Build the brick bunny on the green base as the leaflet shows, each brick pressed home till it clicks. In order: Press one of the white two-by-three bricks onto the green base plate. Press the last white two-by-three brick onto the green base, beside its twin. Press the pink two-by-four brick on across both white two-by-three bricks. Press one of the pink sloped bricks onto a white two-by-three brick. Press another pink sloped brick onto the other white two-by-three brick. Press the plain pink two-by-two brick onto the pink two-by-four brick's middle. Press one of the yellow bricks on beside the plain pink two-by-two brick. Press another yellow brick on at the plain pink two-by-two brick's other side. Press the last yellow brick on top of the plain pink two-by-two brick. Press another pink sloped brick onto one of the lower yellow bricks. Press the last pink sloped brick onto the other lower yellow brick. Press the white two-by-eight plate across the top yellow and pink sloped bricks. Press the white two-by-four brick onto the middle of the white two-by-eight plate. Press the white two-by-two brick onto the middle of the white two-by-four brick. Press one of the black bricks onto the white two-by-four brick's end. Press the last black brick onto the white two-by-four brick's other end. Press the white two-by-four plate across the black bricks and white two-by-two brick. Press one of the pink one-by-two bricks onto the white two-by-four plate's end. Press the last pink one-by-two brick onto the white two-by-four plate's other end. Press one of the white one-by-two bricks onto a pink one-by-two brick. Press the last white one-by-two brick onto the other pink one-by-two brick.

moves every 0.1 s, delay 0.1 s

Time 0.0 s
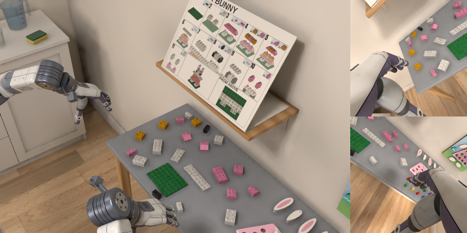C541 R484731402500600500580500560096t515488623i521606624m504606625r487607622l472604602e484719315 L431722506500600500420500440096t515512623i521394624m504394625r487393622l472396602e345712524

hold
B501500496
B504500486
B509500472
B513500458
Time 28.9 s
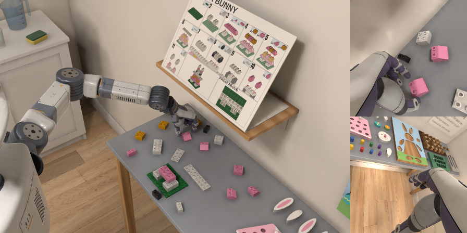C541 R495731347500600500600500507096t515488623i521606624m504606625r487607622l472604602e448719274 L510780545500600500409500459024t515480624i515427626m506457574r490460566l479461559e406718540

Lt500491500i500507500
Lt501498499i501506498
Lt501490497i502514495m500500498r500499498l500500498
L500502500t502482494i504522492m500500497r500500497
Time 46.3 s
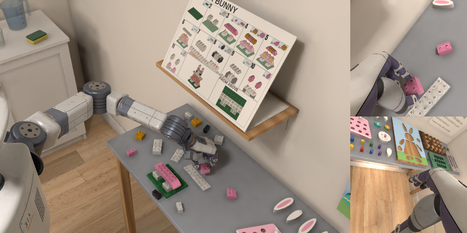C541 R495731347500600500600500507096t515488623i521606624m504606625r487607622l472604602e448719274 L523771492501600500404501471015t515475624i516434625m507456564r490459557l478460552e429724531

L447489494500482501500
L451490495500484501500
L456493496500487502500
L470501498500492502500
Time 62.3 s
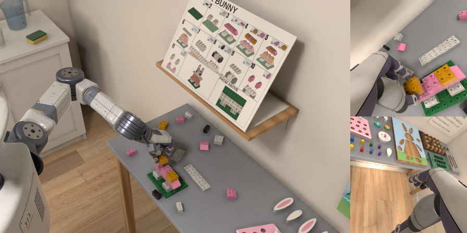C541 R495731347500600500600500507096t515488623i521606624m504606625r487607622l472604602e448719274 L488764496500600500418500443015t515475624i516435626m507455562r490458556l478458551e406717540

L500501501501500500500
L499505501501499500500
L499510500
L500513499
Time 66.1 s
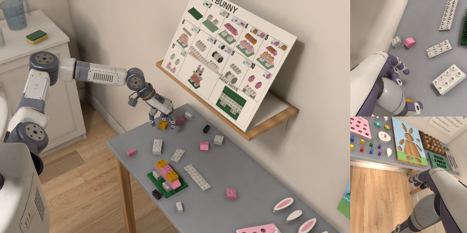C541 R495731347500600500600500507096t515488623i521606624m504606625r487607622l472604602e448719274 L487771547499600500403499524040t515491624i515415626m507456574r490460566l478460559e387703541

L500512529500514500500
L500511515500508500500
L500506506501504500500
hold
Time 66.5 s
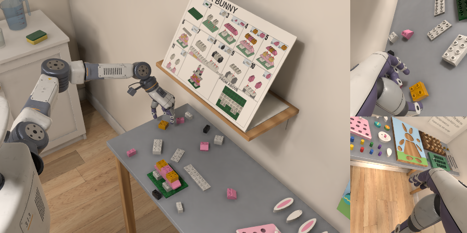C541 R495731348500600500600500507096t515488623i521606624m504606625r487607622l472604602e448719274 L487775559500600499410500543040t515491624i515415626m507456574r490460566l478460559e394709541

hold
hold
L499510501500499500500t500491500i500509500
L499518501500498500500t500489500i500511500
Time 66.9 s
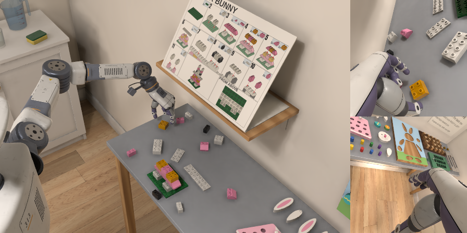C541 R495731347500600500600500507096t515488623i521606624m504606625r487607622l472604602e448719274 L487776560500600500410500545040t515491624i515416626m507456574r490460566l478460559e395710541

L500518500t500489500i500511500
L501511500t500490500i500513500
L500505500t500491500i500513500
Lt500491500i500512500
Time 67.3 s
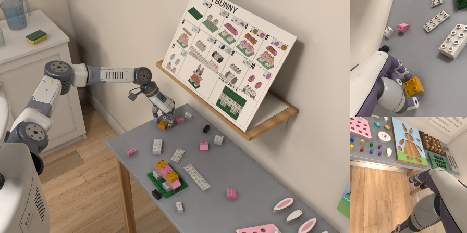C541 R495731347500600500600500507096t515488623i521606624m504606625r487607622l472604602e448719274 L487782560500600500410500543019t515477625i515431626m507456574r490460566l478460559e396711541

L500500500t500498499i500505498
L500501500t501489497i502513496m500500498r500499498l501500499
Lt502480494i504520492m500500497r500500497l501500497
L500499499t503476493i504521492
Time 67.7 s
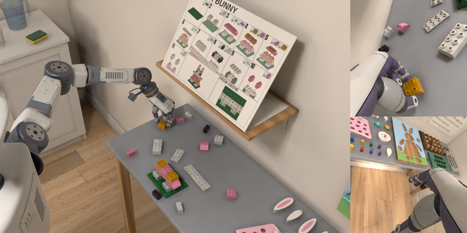C541 R495731347500600500600500507096t515488623i521606624m504606625r487607622l472604602e448719274 L487782560500600500410500543016t515477624i515435626m507456573r490460565l479460558e396711541

L500493495500498500500t502475493i503523492m500500497r500500497
L501485488500494500500m500500497r500500497l500500498
L501479473500488500500m500500497l500500498
L502478459500483500500i504523492m500500497r500500497l500499498
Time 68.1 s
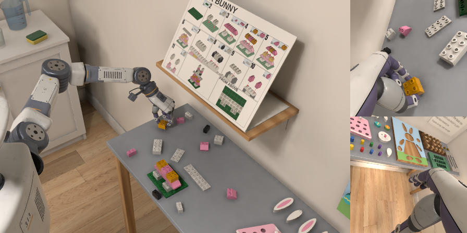C541 R495731348500600500600500507096t515488623i521606624m504606625r487607622l472604602e448719274 L487778557500600500407500538015t515476624i515435625m507456569r490460561l479460555e394709541

L503479451500480500500
L505481450500479500500m500500497r500499497l500499498
L506484451499478500500
L506486452499478500500m500500497l500499498
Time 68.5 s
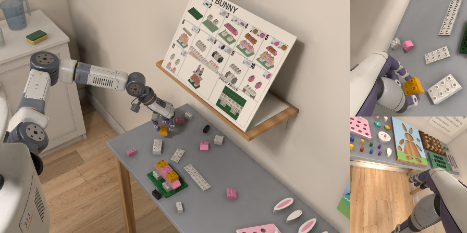C541 R495731347500600500600500507096t515488623i521606624m504606625r487607622l472604602e448719274 L489770537499600501401499510015t515476624i515435626m507456566r491460558l479459553e386702541

L506487450499477500500m500499498r499499499
L506488448500476500500
L506489446500475500500
L505489444500475500500r500499499l500500499
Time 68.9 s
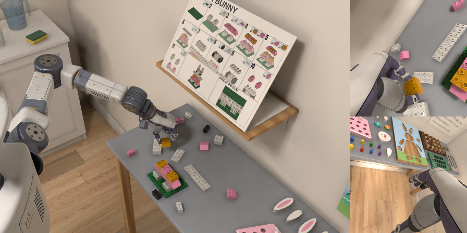C541 R495731347500600500600500507096t515488623i521606624m504606625r487607622l472604602e448719274 L491765515499600500403499478016t515476624i515435626m507455563r490459557l478458552e390705541

L503490446500477499500e549531493
L501493448500479500500
L500497458500483500500
L500505473500489501500
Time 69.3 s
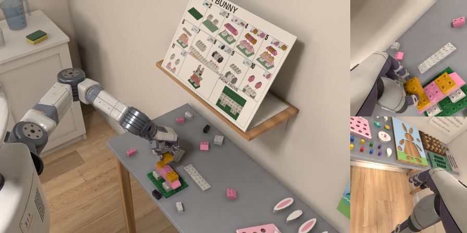C541 R495731347500600500600500507096t515488623i521606624m504606625r487607622l472604602e448719274 L493761493501600500414500448016t515476624i515435626m507455563r490458556l478458551e408717539

L500508488500495501500
hold
L499502500
hold
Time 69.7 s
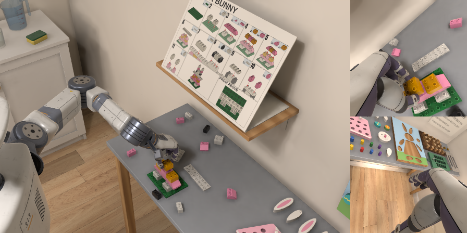C541 R495731348500600500600500507096t515488623i521606624m504606625r487607622l472604602e448719274 L493763488500600500418500442016t515476624i515435626m507455563r490458556l478458551e417723536

hold
L500503500499500500500
L500507500498499500500
L500507501
L501506501
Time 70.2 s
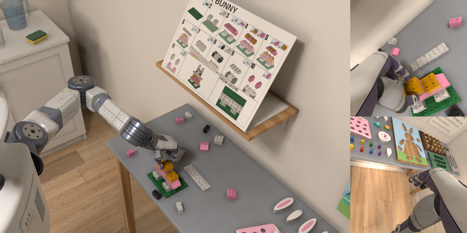C541 R495731347500600500600500507096t515488623i521606624m504606625r487607622l472604602e448719274 L493764488500600499418499442016t515476624i515435626m507455563r490458556l478458551e416723536

L501503502
L500502502
L499502501
L498501499
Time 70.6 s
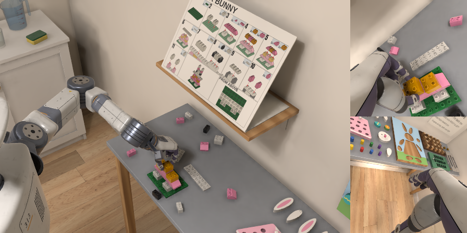C541 R495731347500600500600500507096t515488623i521606624m504606625r487607622l472604602e448719274 L493765489500600498419499442016t515476624i515435626m507455563r490458556l478458551e415723537

L500502498
L502502498
L502502500
L500503501
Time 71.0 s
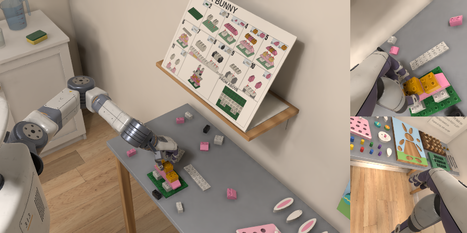C541 R495731347500600500600500507096t515488623i521606624m504606625r487607622l472604602e448719274 L493766489500600498419499442016t514476624i515435626m507455563r490458556l478458551e416724536

L499507501
L499512501
L499512500
hold
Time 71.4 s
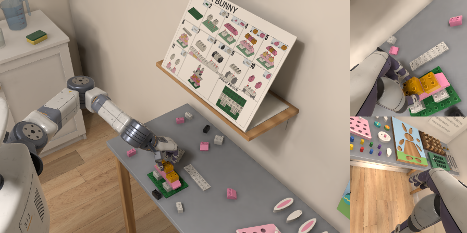C541 R495731347500600500600500507096t515488623i521606624m504606625r487607622l472604602e448719274 L493766489501600498419500442016t515475624i515435626m507455563r490458556l478458551e415724537

hold
L500505500t502482495i503518494r500499500
L500502500t501494499i501506499
L500501500t500501500i500499500r500501500
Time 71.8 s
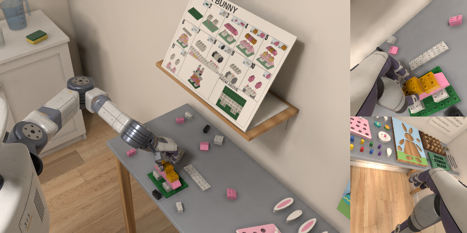C541 R495731347500600500600500507096t515488623i521606624m504606625r487607622l472604602e448719274 L493766489501600498419499442016t514475624i515435626m507455563r490458556l478458551e415724536

L500498500t500503500i500497500r500501500
L500488500t500504500i500495500
L499478501t500516499i500482499m500501505r500501504l500501504
L496478504500501500500t500515500m499500506l500501503
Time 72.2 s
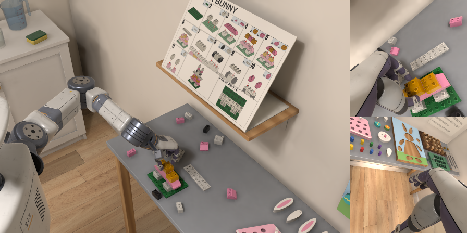C541 R495731347500600500600500507096t515488623i521606624m504606625r487607622l472604602e448719274 L493763489500600498419499442022t514480624i515430626m507455563r490458556l478458551e416724536

L492487508500503500500t500509500i500488500m499500506r500501507l501502505
L485505516500507500500i500497500m500500506l500500503
L482520524500510500500m500501505r500500504l500499503
L489527531500513500500r500500502l500500502
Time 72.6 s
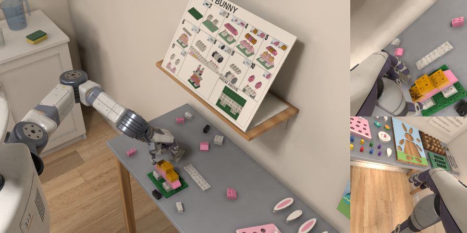C541 R495731347500600500600500507096t515488623i521606624m504606625r487607622l472604602e448719274 L489761493500600498415499447041t514491624i515415625m506456572r490460563l478460556e410719539

L503525534500514500500r500500502
L520520535501515500500m500500501l501502502
L533515535501516500500l501501502
L541510532500516499500
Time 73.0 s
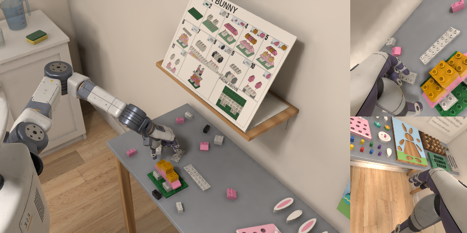C541 R495731347500600500600500507096t515488623i521606624m504606625r487607622l472604602e448719274 L492771507499600499406499466040t515491624i515416625m506456574r490460566l479461559e397712541

L544506530500515499500
L546503528500515499500
L548501527500515499500
L548501526501515499500e537516490
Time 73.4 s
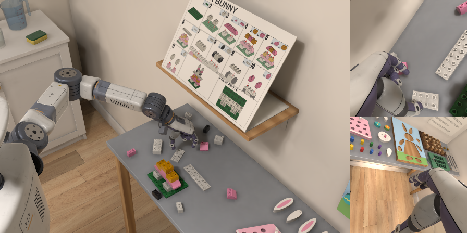C541 R495731347500600500600500507096t515488623i521606624m504606625r487607622l472604602e448719274 L510773520499600499401499488040t515491624i515416625m506456574r490460566l479461559e404717540

L545503523501514499500
L535505517501510499500
L523507511501506500500
L511505506501503500500
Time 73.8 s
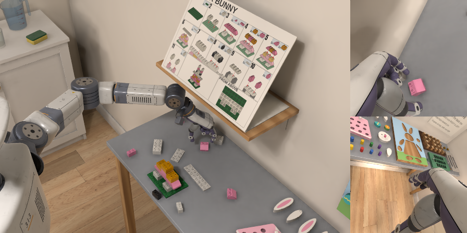C541 R495731347500600500600500507096t515488623i521606624m504606625r487607622l472604602e448719274 L526775529500600499400500505040t515491624i515416625m506456574r490460566l479461559e419724535

hold
hold
hold
L500511500500501499500t500489500i500512500
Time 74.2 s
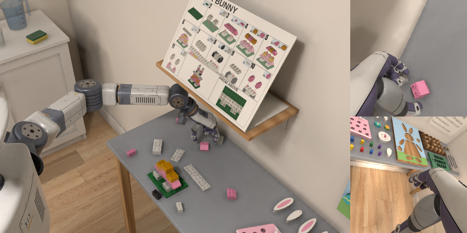C541 R495731347500600500600500507096t515488623i521606624m504606625r487607622l472604602e448719274 L528775530500600500400500507040t515491624i515416625m506456574r490460566l479461559e422725534

L500520499
L500519499t500489500i500512500
L500511500t500491500i500512500
L500505500t500491500i500512500
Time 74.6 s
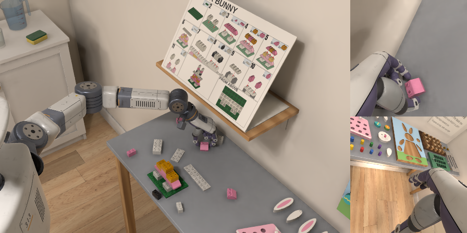C541 R495731348500600500600500507096t515488623i521606624m504606625r487607622l472604602e448719274 L528782530500600500400500507023t514480624i515428625m506456574r490460566l479461559e422727534

Lt501490500i501511500
Lt501498499i501505499
Lt501489497i502513496m500500498r500500498l500500498
Lt502481494i503521492m500500497r500500497
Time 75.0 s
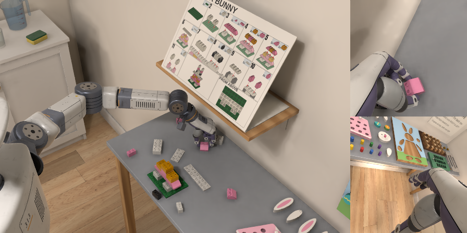C541 R495731347500600500600500507096t515488623i521606624m504606625r487607622l472604602e448719274 L528782530501600500400501507017t515477625i515434626m506456574r490460566l479461559e422728533

L499500499t502477493i503521492m500500497l501500497
L496493497t502475493i504523492m500500497r500500497
L492485493500499500500m500500497r500500497l501499497
L482478483500494500500m500500497
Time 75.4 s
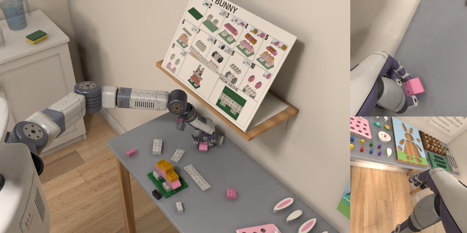C541 R495731347500600500600500507096t515488623i521606624m504606625r487607622l472604602e448719274 L527781529500600500400500507016t515476624i515436625m506456571r490460562l479461556e421727534

L472474472500488500500m500500497r500500497l500500498
L468473463500483500500m500500497l500500498
L470473459500481501500m500500497r500499497l500500498
L473474455499480501500
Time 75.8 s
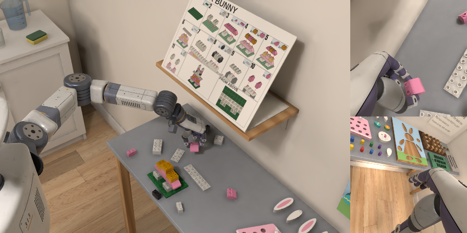C541 R495731347500600500600500507096t515488623i521606624m504606625r487607622l472604602e448719274 L516770517501600501401501489015t514476624i515436626m507456567r491460559l479460553e413722538

L476476454499480501500m500500497l500499498
L477478452500480500500r499499499
L476481451500480501500e525506492
L476485453500482501500
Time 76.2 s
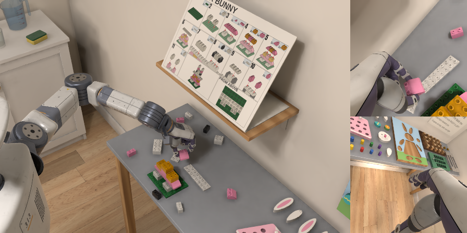C541 R495731347500600500600500507096t515488623i521606624m504606625r487607622l472604602e448719274 L506761497501600500408501461015t514476624i515436626m507456564r490459557l479459551e414721537

L478491457500484501500t503476493m500499499r500499499l500499500
L484500470500489501500
L491507483500494501500
L497507494
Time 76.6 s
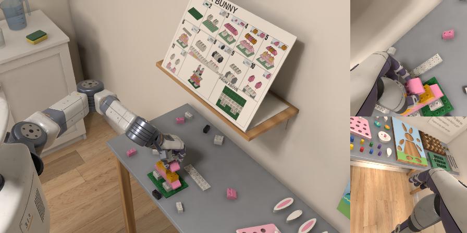C541 R495731347500600500600500507096t515488623i521606624m504606625r487607622l472604602e448719274 L498758482501600500417501444016t515476624i515436626m507455563r490458556l478458551e425725533

L500503498
hold
hold
hold
L500505501500499500500
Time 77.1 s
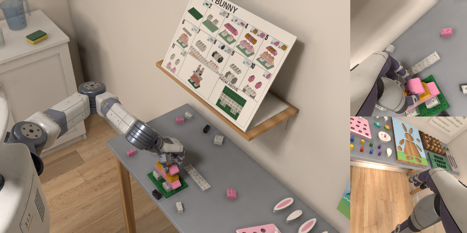C541 R495731347500600500600500507096t515488623i521606624m504606625r487607622l472604602e448719274 L498759481500600500418500443016t515476624i515436626m507455563r490458556l478458551e426726532

L500510502
L499513503
L498512503
L498510502
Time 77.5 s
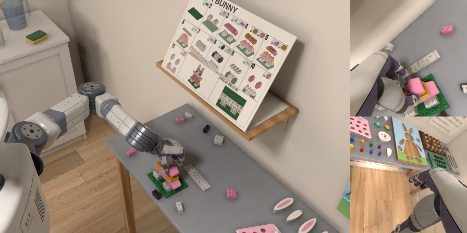C541 R495731347500600500600500507096t515488623i521606624m504606625r487607622l472604602e448719274 L498763482500600500418500443016t515476624i515436626m507455563r490458556l478458551e425727532

L499508501
L501504501
L502502502
L500502501
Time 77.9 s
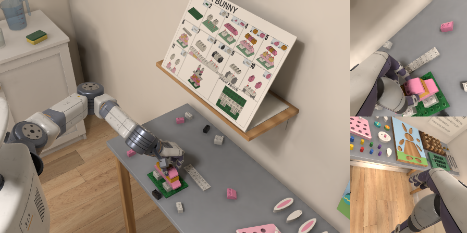C541 R495731347500600500600500507096t515488623i521606624m504606625r487607622l472604602e448719274 L497766483500600500418500443016t515476624i515436626m507455563r490458556l478458551e424728533

L498501499
L499501499
L501502500
L501507501
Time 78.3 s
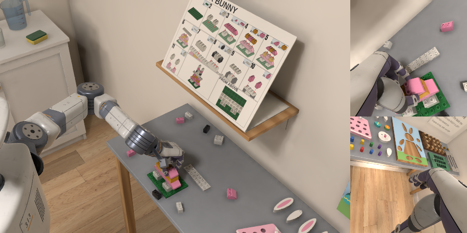C541 R495731347500600500600500507096t515488623i521606624m504606625r487607622l472604602e448719274 L497766483500600500418500443016t515476624i515436626m507455563r490458556l478458551e424728533

L500511500
L500511500
hold
hold
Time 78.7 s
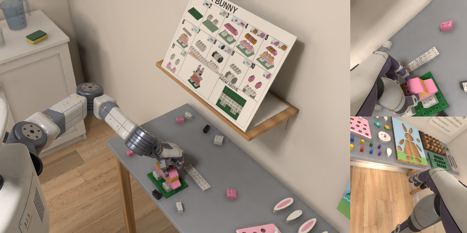C541 R495731347500600500600500507096t515488623i521606624m504606625r487607622l472604602e448719274 L497767483501600500418501443016t515476624i515436626m507455563r490458556l478458551e424728533

L500505500t501488498i502512497
L500501500t500499500i500501500
L500500500t500502500i500498500
L500498500t500504500i500496500
L500492499501501500500t500509499i500488499m500500502r500501502l500501501
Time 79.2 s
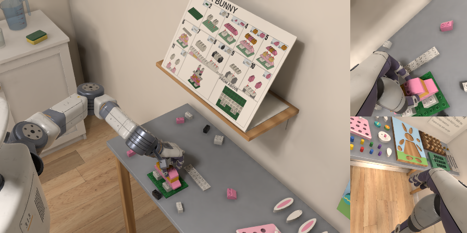C541 R495731347500600500600500507096t515488623i521606624m504606625r487607622l472604602e448719274 L497767483500600500418500443018t514478625i515434626m507455563r490458556l478458551e424728533

L502487497501504500500t500517499i500480499m500501506r500501504l500500503
L507488489502512501500t501511500i500485500l500501503
L512493481502521502500t500505500m500500506r500501506l501502506
L515500476503526502500t500499500i500499500m500500506e511498495
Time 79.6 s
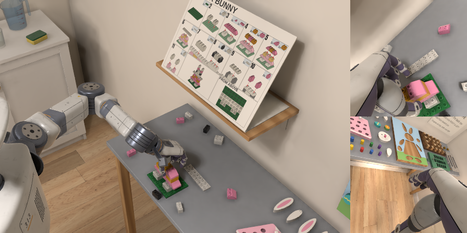C541 R495731347500600500600500507096t515488623i521606624m504606625r487607622l472604602e448719274 L498763481500600502414501449041t515492624i515416625m507456567r490459560l478459554e426727532

L517505475504529501500i500501500r500501505l500500503
L517509476504530500500m500501503r500500502l500500502
L516512478504530500500r500500502
L515515482503530500500
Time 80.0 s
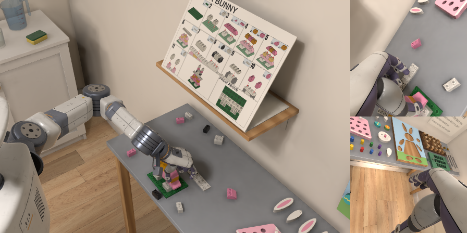C541 R495731347500600500600500507096t515488623i521606624m504606625r487607622l472604602e448719274 L505764471499600508401500487040t515491624i515416626m507456573r490460565l478460558e430728530

L515517485503530499500
L516518489503530499500
L519517492504530498500
L522515496503530498500
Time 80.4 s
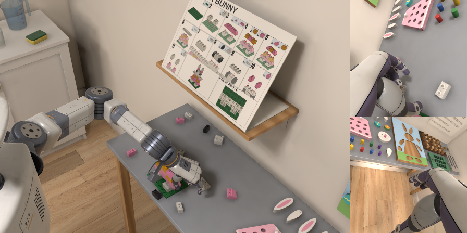C541 R495731347500600500600500507096t515488623i521606624m504606625r487607622l472604602e448719274 L512771465504599513405500530040t515491624i515416626m507457574r490460566l478461559e432729528

L523512499503530497500
L525508502503530497500
L527504505503530497500
L528501507503530496500
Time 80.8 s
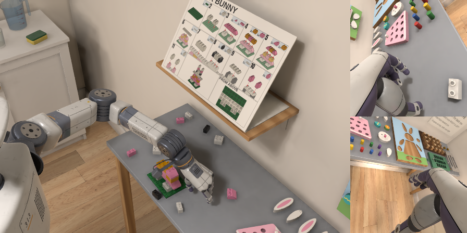C541 R495731347500600500600500507096t515488623i521606624m504606625r487607622l472604602e448719274 L522776464512598514426500567040t515491624i515416626m507457574r490460566l478461559e435730526

L529500508502531496500
L530498509502531496500
L530497510502530496500
L531495511501530495500
